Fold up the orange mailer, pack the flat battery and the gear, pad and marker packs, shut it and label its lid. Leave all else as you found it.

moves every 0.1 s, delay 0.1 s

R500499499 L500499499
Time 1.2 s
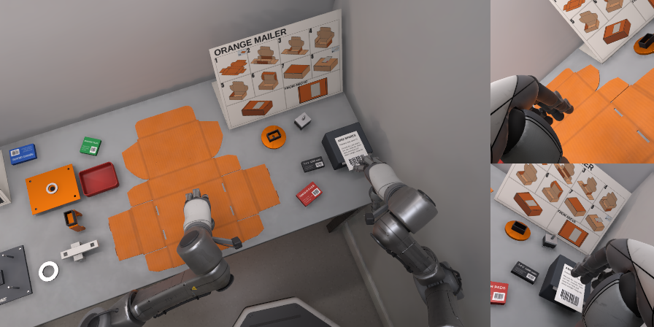C572 R580773324500600500479500598104t509490633i525612635m507613635r489613631e627789262 L472782304500600500521500402103t509510633i525388635m507387635r489387631e415772231

B501504502
B504515508
B507530515
B509543521
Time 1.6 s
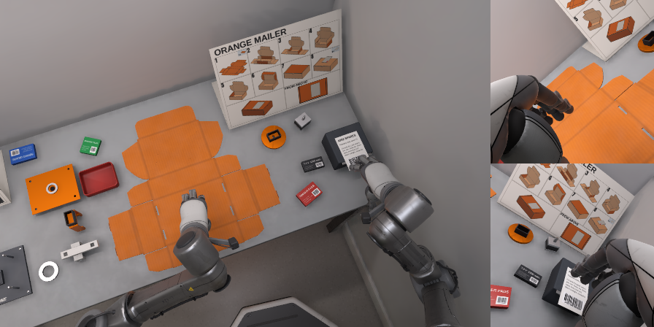C572 R572773325499600500477500597104t509490633i525612635m507613635r489613631e619789264 L465782303499600500523500403103t509510633i525388635m507387635r489387631e407772228

B511553526
B513557529
B513557528
B511552526
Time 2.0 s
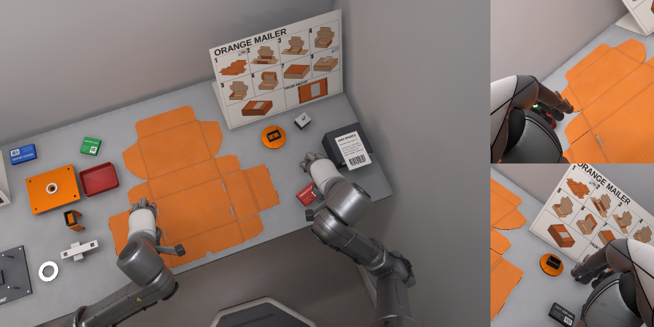C572 R539773326500600500470500595104t509490633i525612635m507613635r489613631e597789268 L434783297500600500530500405103t509510633i525388635m507387635r489387631e388772220

B509543521
B506529515
B503514508
hold
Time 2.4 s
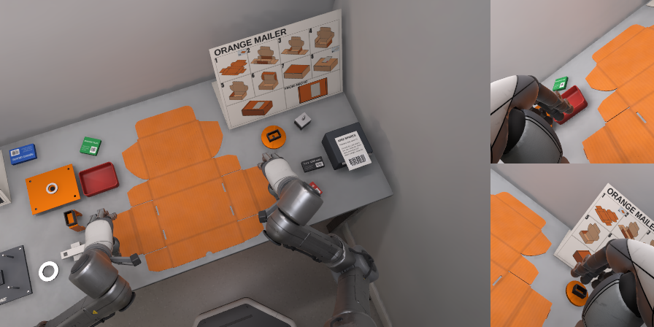C572 R515772326501600500465500594104t509490633i525612635m507613635r489613631e573789271 L412783290501600500535500406103t509510633i525388635m507387635r489387631e367772210

hold
hold
hold
hold
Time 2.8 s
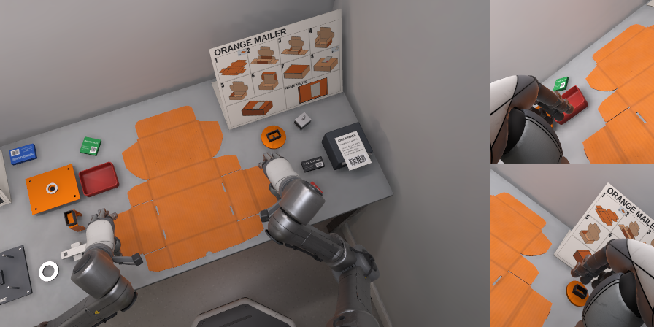C572 R517773326500600500465500594104t509490633i525612635m507613635r489613631e572789272 L413782291500600500535500406103t509510633i525388635m507387635r489387631e366772210

hold
hold
hold
hold
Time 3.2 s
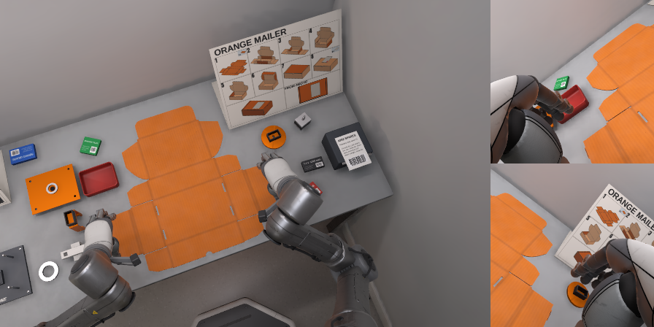C572 R516773326500600500465500594104t509490633i525612635m507613635r489613631e572789272 L412782291500600500535500406103t509510633i525388635m507387635r489387631e366772210

hold
hold
Li498500500m499514500r500505501
Li495500500m498542489r499529498
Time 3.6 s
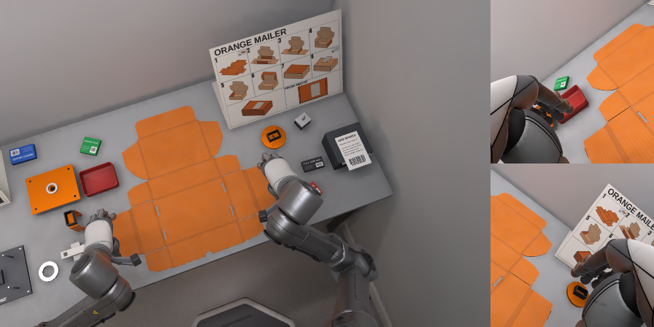C572 R516773326500600500465500594104t509490633i525612635m507613635r489613631e572789272 L412782291500600500535500406103t509510633i525388635m506388635r489387631e366772210

Li493500500m499560463r499563474
Li494500500m501548448r501562447
Lm502522458r505534447
Lm501505480
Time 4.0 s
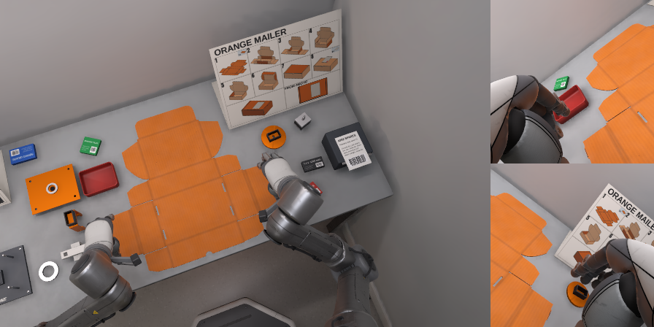C572 R516773326500600500465500594104t509490633i525612635m507613635r489613631e572789272 L412782291500600500535500406074t509510633i518388635m506451592r490455593e366772210

Lr499500489
Lr500501495
Lm500500499
hold
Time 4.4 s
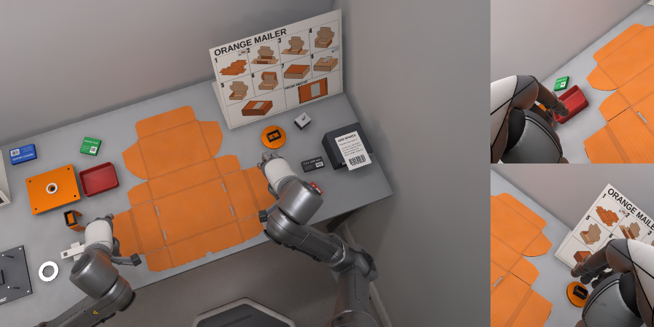C572 R516773326500600500465500594104t509490633i525612635m507613635r489613631e572789272 L412782291500600500535500406073t509510633i517388634m506453581r489456572e366772210

Ri498500500m499490500r500496501
Ri495500500m498463491r499475498
Ri493500500m499441467r499439478
Ri494500499m501449450r500437450
Rr502461445
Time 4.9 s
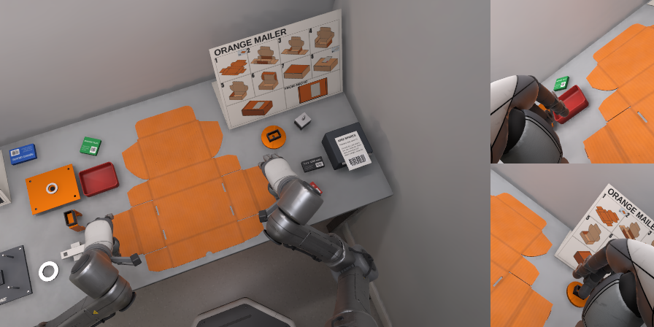C572 R516773326500600500465500594087t509490633i520612635m505574625r487582628e572789272 L412782291500600500535500406073t509510633i517388634m507453580r489457571e366772210

Rr502490463
Rm501498492
Rm500500495r500500496
hold
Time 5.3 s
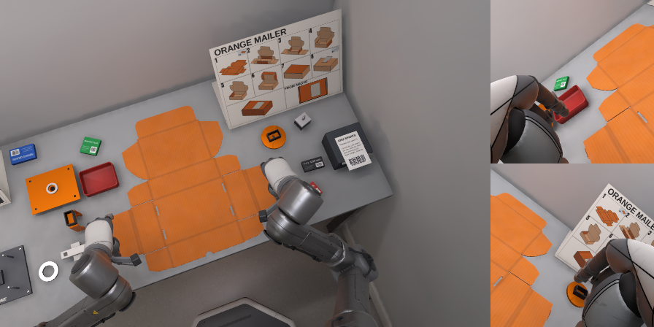C572 R516773326500600500465500594071t509490633i517608636m507547583r489543573e572789272 L412782291500600500535500406073t509510633i517388634m507453580r489457571e366772210

Rm500500499
hold
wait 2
R496504503501493501500t500503501i499502500 L500503503501507500500t500497501i499505501
R492509506501485502500t501506501i499498500 L499506508502515499500t501494501i499509501
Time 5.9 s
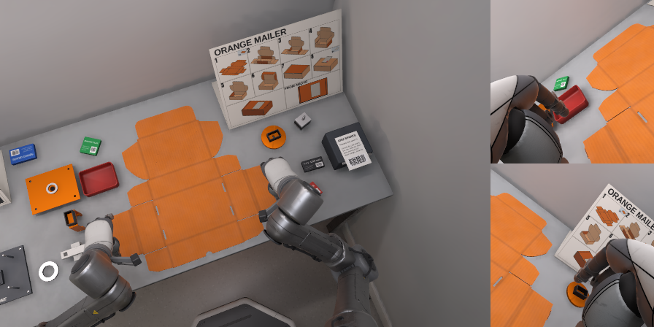C572 R516773326500600500464500593072t509490633i517608636m507547580r489543572e572789272 L413782291500600500534500406073t509510633i517388634m507453580r489457571e366772210

R490512508501481502500t502509501i500494500 L498508510502518499500t502491501i500511501
R489512508501481502500t502510500i500491500 L499508510502519499500t502490500i500511500
R489512508501482503500t501509500i500490500 L499508510503519498500t501491500i500510498
R490512508501482503500t502509498i500490497 L498508511503518498500t502491499i500511495
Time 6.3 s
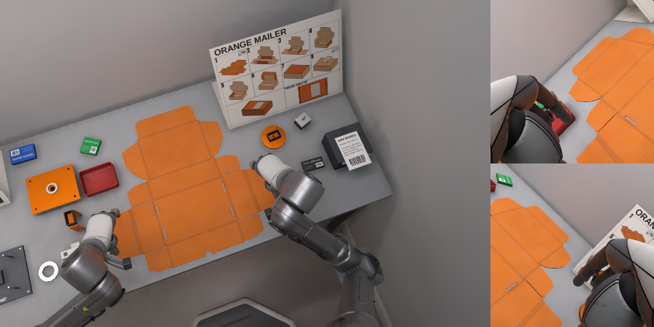C572 R511778330498600501441498581057t510501634i516600636m507547580r489543572e576789270 L412786295501600502509502400055t510499634i516402635m507453580r489457571e362769205

R490512508502481503500t502510495i500490494 L499508511503518498500t502491495i500510491
R490512509502481503500t502510492i500490491 L499508510503519499500t502490492i500510490
R490512509501482503500t503510490i500491491 L499508510503519499500t503490490i500504495
R490511509501482503500t501504495i500496495 L499508510502518498500t501496495i500503497
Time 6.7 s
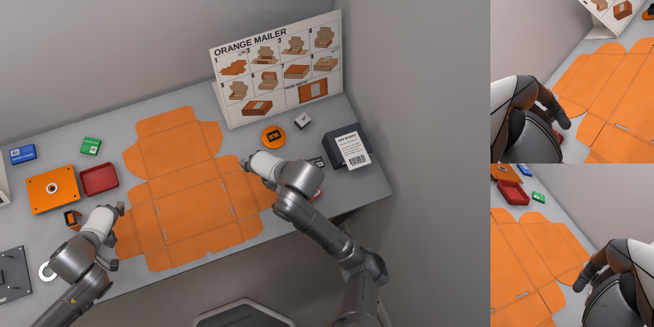C572 R506784334494600501420495560034t514515626i516584626m507547580r489543572e579787270 L411790301504600505478505403033t513485627i516417624m507453580r489457571e357764202

R490511509501481503500t501503496i500497497 L499508511502518498500t501497496
R490512509501481503500 L498508511503519498500t500498498
R490512508501481503500t500502498 L498507511503519498500
R489511508501482503500t500501502i501497499r500500499e494495511 L499507510503518499500t499499503i500503500
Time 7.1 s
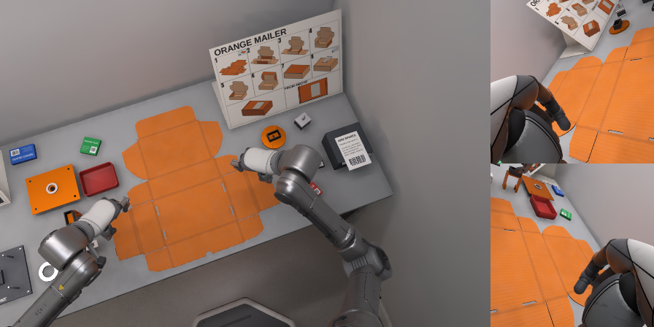C572 R502789338491600500408492539031t514518622i516582624m507547580r489543572e580785273 L411793305507600506456508410030t514482623i516418623m507453580r489457571e355760203

R489511509501482503500t500507501i501492498m500500497r500500497 L499508510503518499500t500494502i501508498m500500498r500500498
R490511509501482503500t500500501i500499500m500500499r501500500 L499508510502518499500t500499500i500501500m500500501r500499500
R490512509502482503500t500500499i499503501m500500501r500500501 L498507511502518498500t500500497i499497500m500500501r500500501
R490512509502482503500m500500502 L499507511502518498500i499495501m500500501r500500501
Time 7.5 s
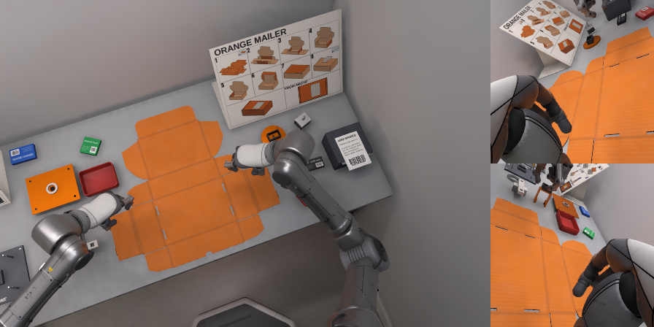C572 R497795342487599498401487509027t515520623i517579623m507547579r490543571e577781280 L411798311511599507432512428026t515479623i517421623m507453580r489456571e353753209

R490512508501482502500t500499499m500500501 L499507511502518499500t500501499
R490511508501482502500t500500499i500501500 L499508511502518499500
R489513509501482502500 L498510512502518499500
R489517510501482502500 L498514512502518499500
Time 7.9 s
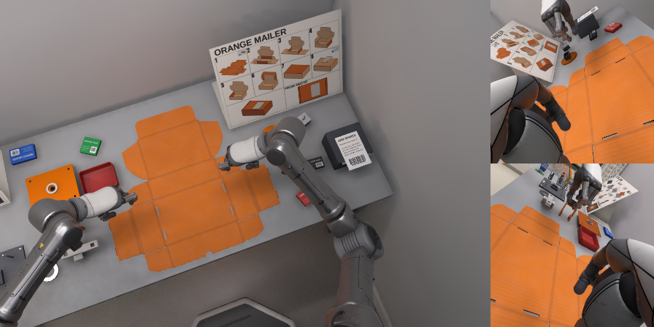C572 R493800345485599496402485486029t515520622i516581624m507547580r489543572e574778285 L410801315514599507417515446028t515480622i516419623m507453580r489457571e354751216

R490527512501484502500 L498524513502516499500
R491536513501488502500 L497532514502513499500
R494534510501494501500 L497532511501507500500
R497524506501498500500 L498524507
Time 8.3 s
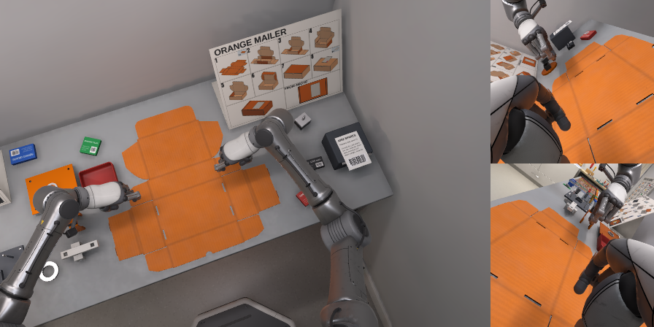C572 R488812351483598493408482466028t515520622i516582624m507547580r489543572e565774292 L409812321517598506408518465028t515480622i516419623m507453580r489457571e361754226

R499512502 L499512502
L500503499
hold
hold
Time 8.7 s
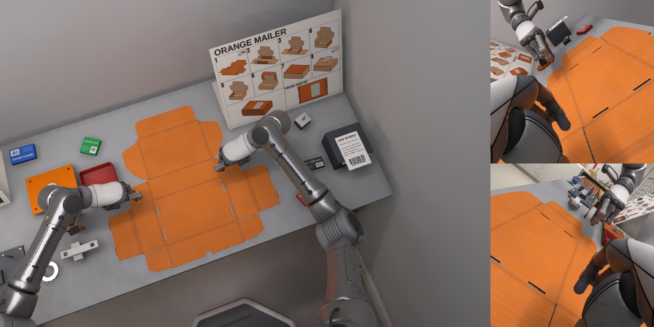C572 R488817352483598494408482465028t515520622i516582624m507547580r489543572e562775293 L408817322517598506408518465028t515480622i516419623m507453580r489457571e364757228

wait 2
R500498498
L501498498
hold
L500498499
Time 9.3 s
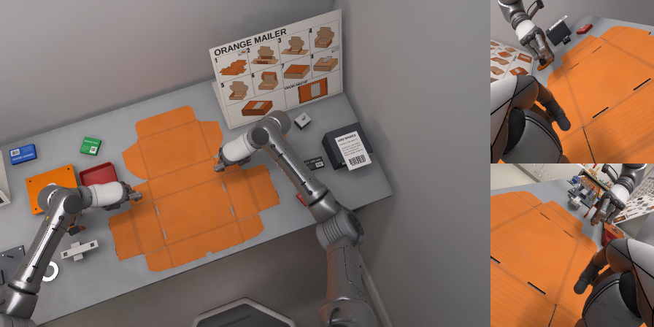C572 R488817352484598494408482465028t515520622i516582624m507547580r489543572e562775292 L408817322516598506408517465028t515480622i516419623m507453580r489457571e364757228

hold
hold
R503508505 L503509506
R505519510 L506520512500501500500
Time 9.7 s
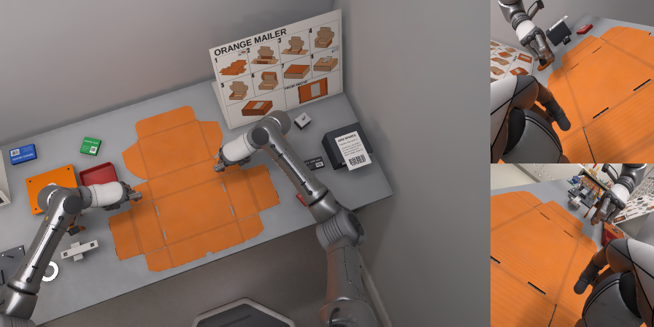C572 R488817352484598494408482465028t515520622i516582624m507547580r489543572e562775293 L408817322516598506408517465028t515480622i516419623m507453580r489457571e364756228

R504525511 L508526513
R501524509 L508524511
R498514503 L507514506
R495503498 L506503502e506499508
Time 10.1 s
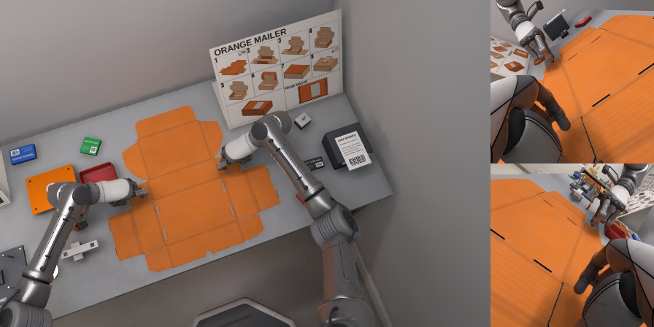C572 R489827357483598493408482465028t515520622i516582624m507547580r489543572e558774294 L411827328517598505408518466028t515480622i516419623m507453580r489457571e372760235

R494499495 L507499500
R493500496500501500500 L507500501
L506500501
R497500498 Lt501496500
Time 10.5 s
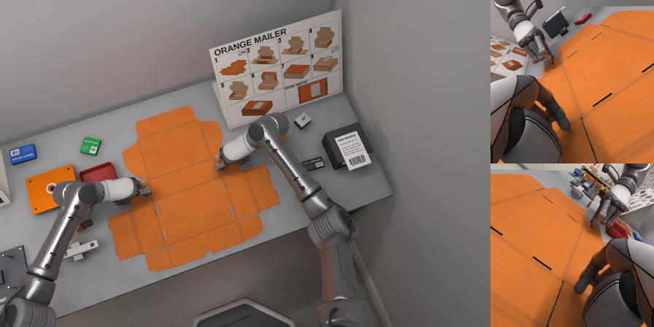C572 R487827356484598494408483466033t514515622i516582624m507547580r489543572e556774294 L413828329516599506408517466032t514485622i516419623m507453580r489457571e373760236

R498496498t501506501 L502496500t501494500
R498492498t501507501 L502491500t501492500
R497488498t501509500 L503487500t501491500
R497485497t502510499 L504485500
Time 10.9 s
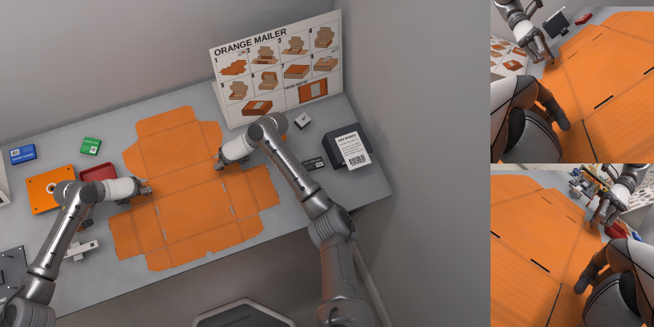C572 R487826356484599494408483466034t514514623i516582624m507547580r489543572e557774294 L413826329516599505408517465033t514485623i516419623m507453580r489457571e372760236

R494481496t502511498 L507481501t502490499
R490478495t502512498 L511478502t502489498
R485477494t502512498 L515477504t502488498
R482480492t502513498 L518480505t502487498
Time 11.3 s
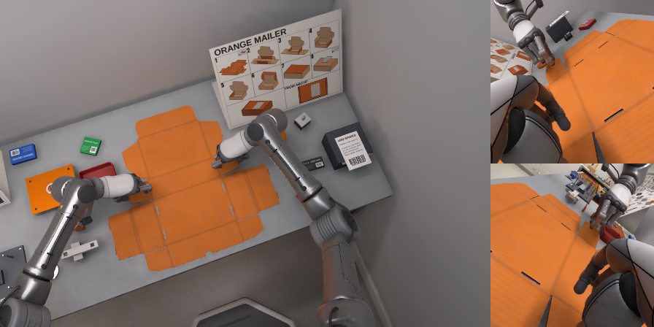C572 R485819355484599494407483466034t514515623i516582624m507547580r489543572e558773295 L415819330516599506408517465033t514485623i516419623m507453580r489457571e370757236

R479484491t502513498 L522484506
R478489490t502513499 L524488506t502489499
R476495489 L526495507
R475501489t500502502i500498500 L526501507t500498501i500502500
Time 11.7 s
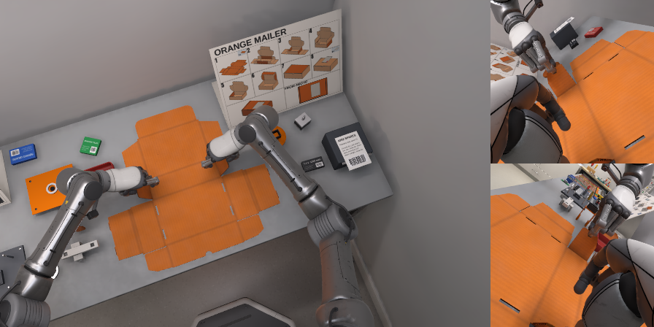C572 R476811352484599495408483466022t516526620i516582624m507547580r489543572e554773296 L424811333516599506408517466022t516475620i516419623m507453580r489457571e372755241

R477508490499500503500i500495500 L524508506501500497500t500502502i501505500e514506510
R480514491498500506500t499498502i500496499 L520514505502500494500t499501502i500504499
R483520492497500507500t500506501i502488497m500500497r500501498 L518519505503500493500t500493500i502511497m500500497r500500498
R484518494497500508500t501510499r500500497 L516517506503499493500t501488498i502510497r500500497
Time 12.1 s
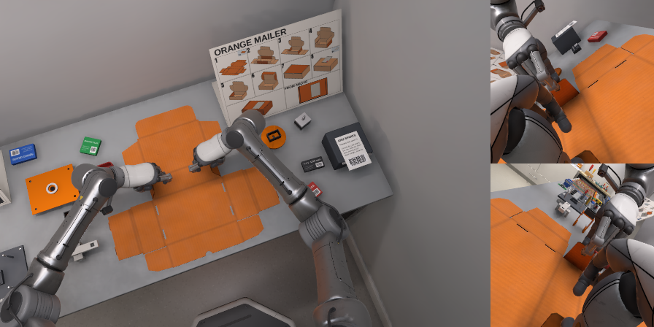C572 R468813349481598493408479466018t516529621i517578623m507547580r489543572e550775295 L432814336519598506408520466019t516474621i517422623m507453580r489457571e377757243

R489519495498500508500t500506499i500495499m500500496r500500497 L512519504503499493500t500492499i501506499m500500496r500500497
R494521497498500507500t500503500i500499501m500500497r500500497 L507520501503500493500t500498501i500500501m500500497r500500497
R498518498499500505500t500502501i500498501 L502518500502500495500t500499501i500501501r500499498
R499512499499501503500t500503500i501497500 L500513500502500497500t500497500i500503500
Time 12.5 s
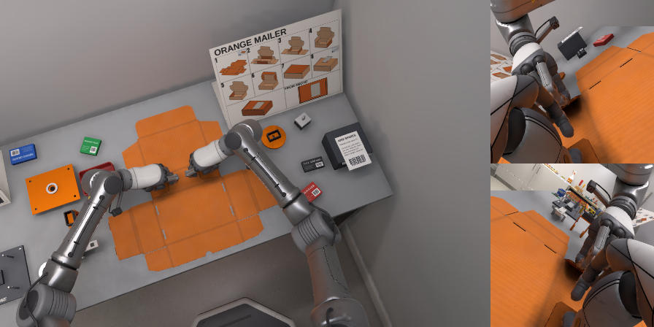C572 R462822347470595488411468467006t518537620i518570622m507547576r489544568e546777292 L438822338529595510411531467005t518464620i519431621m507453576r489456568e383763244

R500506499t500504500i501495499 L500507499t500496500i500505500
R501498499501500500500t500505499i501495499 L500498498500500500500t500496500
R502476497503500495500t499499500i499499500m500500501r500500501 L500476497498500505500t499501500i500500501m500500501r500500501
R505457494503500491500t499495501i499502501m500500502r500500503 L500457492497500509500t499505501i500498501m500500502r500501503
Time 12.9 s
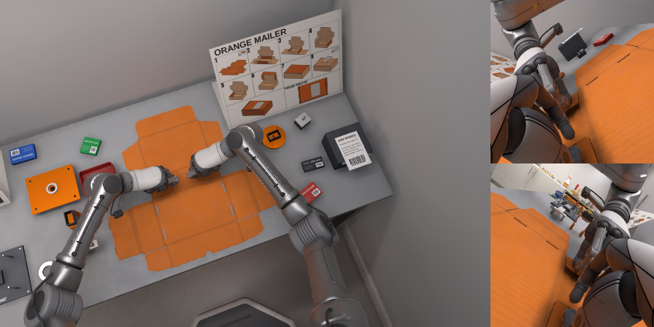C572 R462825348468594488412466467000t518541620i519565621m507547575r489544567e545778291 L438825339532594512412534467000t518460620i519434622m507453575r489456567e385765244

R515456485503500490500t498488502i499508502m500501504r500500504 L498455478497500510500t498511502i499493502m500501504r500501504e468475492
R528467476503500492500t499494502i500503502m500500502e527504493 L493466463497500508500t499506501i499498501
R538482470502500495500t499493501i499504501m500500502 L489481453498500505500t499506501i499496501m500500502r500500502
R543492468t500499500i500500501m500500502 L488492448t500500501i500501500m500499502
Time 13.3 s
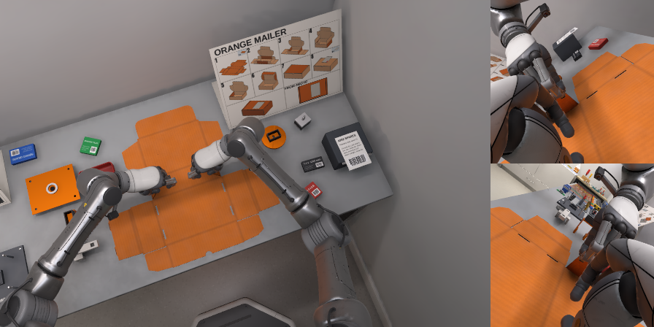C572 R471808341481598494408480466010t517532622i518570624m507547578r489544571e559780288 L435808328518598508408520466010t517468622i518430624m507454578r489457571e368756235

R545498468499499498500 L486498446498500501500
R547499471t500502500i500498500 L483500447t500498500i500502500
R550503479499499499500t500503499i500496498 L475503451t500497499i500503499
R554507488t500501500i500499499 L467507456t500499500i500501500
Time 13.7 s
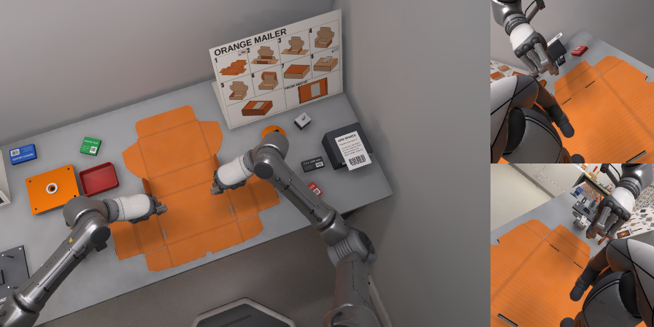C572 R487807330483598495408482466011t517531622i518570624m507547580r489544571e572783280 L430807308516598507408518465011t516468623i518430624m507453580r489456571e359756221

R555510495 L461510461499501500500i500501500
R555511498i500501501e530496483 L459512464
R555514500e526496484 L458514466
R550516500 L461516468
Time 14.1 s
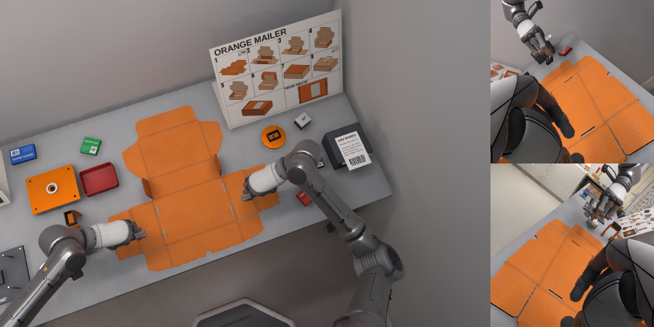C572 R510811327483598494408482465010t517533622i518569623m507547580r489544571e588782271 L415811292516598506408517466009t517467623i518431624m507453580r489456571e351752202

R533519500 L474519479
R515521500 L488521491
R504514500 L497515498
hold
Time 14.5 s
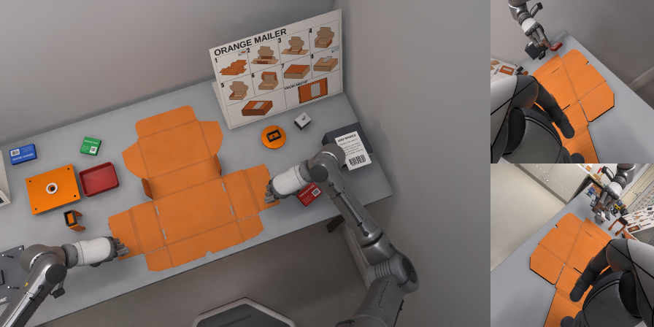C572 R524819327483598494408482465010t517533622i518569624m507547580r489544571e595781266 L404819282517598506408518466009t517468623i518431624m507453580r489456571e349752192

R500500499
hold
L500499499
R500499499
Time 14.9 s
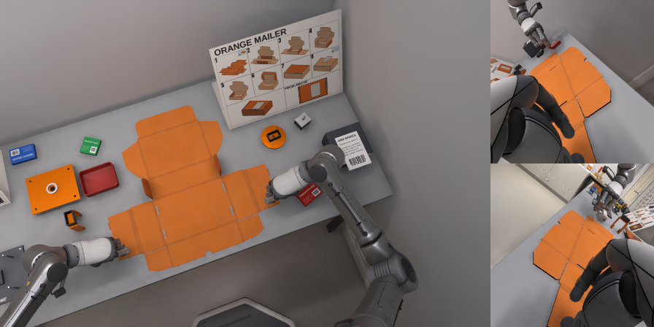C572 R524820327483598494408482465010t517533622i518569624m507547580r489544571e594781266 L404820282516598506408517466009t517468623i518431624m507453580r489456571e349753193

hold
L500500499
hold
hold
hold
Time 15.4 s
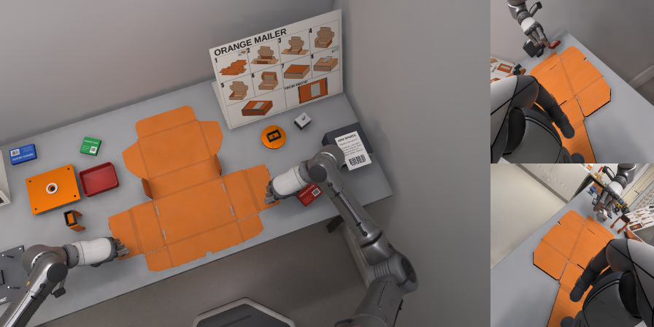C572 R524820327483598494408482465010t517533622i518569624m507547580r489544571e594781266 L403820282516598506408517466009t517468623i518431624m507453580r489456571e349753193

R500507500 L500507500
R500515500500501500500 L500515500
R500519499 L500519500
R499518499 L501517500
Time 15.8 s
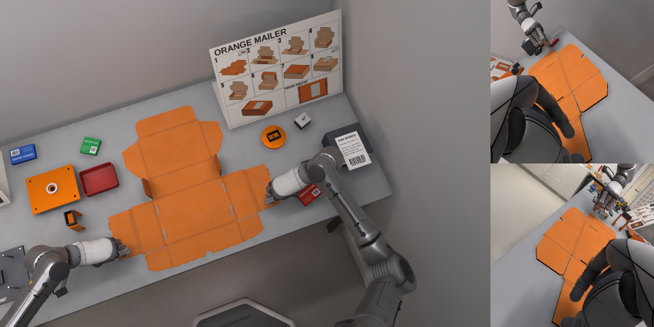C572 R524825327483598494408482466010t517533622i518569624m507547580r489544571e593782265 L403825283517598505408517466009t517468623i518431624m507453580r489456571e351755193

R496511498 L504511500e503504505
R494503497501500499500 L506503501
R494500496 L507500502
R494500497 L507500502
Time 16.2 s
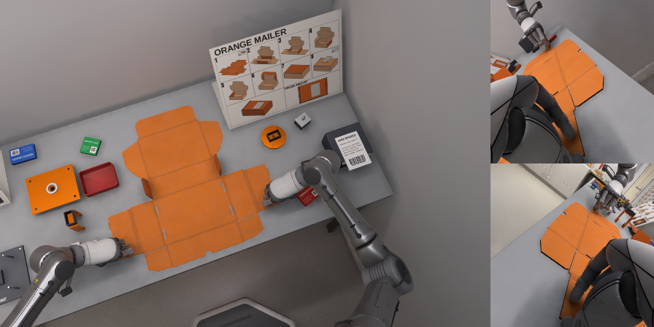C572 R523828327484599494407483466011t517532622i518569624m507547580r489544571e592783265 L405828283516599506408517466010t517468623i518431624m507453580r489456571e351756194

R495500498 L506500501
Rt501504500 L504500501t501496499
R497497499t501506500 L503497501t501494499
R497492498t501507500 L503493501t501492499
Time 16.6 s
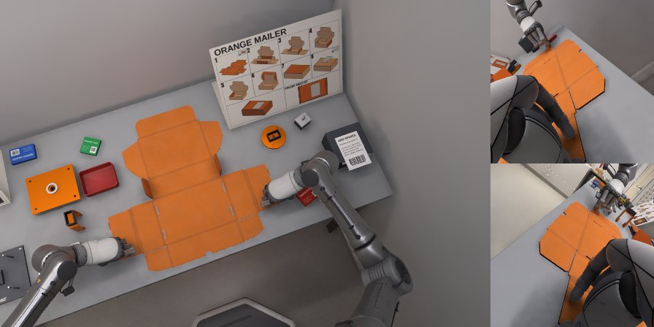C572 R522828326485599494407484466015t516528623i518569624m507547580r489544571e592784265 L406828284516599505408517466014t516473623i518431624m507453580r489456571e351757195

R496489498t502509499 L504489501t502491498
R496487497 L505486500t502490498
R493484496t502512497 L508483501t502488497
R490482495t503514496 L511482502t502487497
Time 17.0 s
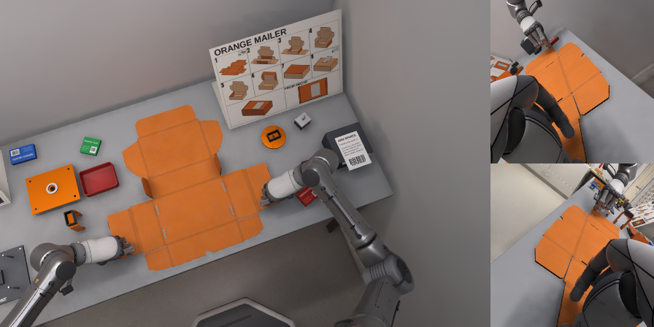C572 R521824326485599495407484466017t515526624i518569624m507547580r489544571e593783265 L406824284516599506408517466015t516473624i518431624m507453580r489456571e351755195

R487482495t503516496 L515482504t503486496
R484483494t504517495 L517483505t503484496
R481485492t504519495 L519485506t503482495
R479489492t504520495 L521488506t504481495
